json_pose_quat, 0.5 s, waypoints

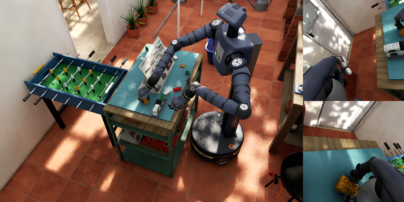R 685 13 916, 0 0 -100, 98 21 0, 28, tips 15 24 125, 24 66 126, 6 66 126, -10 40 66, -22 39 60. L 477 301 1114, 0 0 -100, -100 0 0, 35, tips 15 -12 111, 15 -81 112, 6 -43 74, -10 -40 66, -21 -39 59. Base. Camera 702 1341 2437, -3 -65 -76, -99 13 -7
{"right": {"position": [0.685, 0.013, 0.916], "rotation": [0.001, -0.630, -0.777, -0.001], "gripper": 0.028, "thumb": [0.015, 0.024, 0.125], "index": [0.024, 0.066, 0.126], "middle": [0.006, 0.066, 0.126], "ring": [-0.010, 0.040, 0.066], "little": [-0.022, 0.039, 0.060]}, "left": {"position": [0.477, 0.301, 1.114], "rotation": [0.001, -0.708, 0.707, -0.001], "gripper": 0.035, "thumb": [0.015, -0.012, 0.111], "index": [0.015, -0.081, 0.112], "middle": [0.006, -0.043, 0.074], "ring": [-0.010, -0.040, 0.066], "little": [-0.021, -0.039, 0.059]}, "base": [0.000, 0.000, 0.000]}

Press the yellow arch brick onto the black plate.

{"right": {"position": [0.684, 0.013, 0.926], "rotation": [0.002, -0.633, -0.774, 0.000], "gripper": 0.011, "thumb": [0.018, 0.057, 0.113], "index": [0.021, 0.049, 0.120], "middle": [0.005, 0.051, 0.119], "ring": [-0.010, 0.040, 0.062], "little": [-0.020, 0.039, 0.056]}, "left": {"gripper": 0.036, "middle": [0.006, -0.043, 0.073], "little": [-0.021, -0.039, 0.060]}}
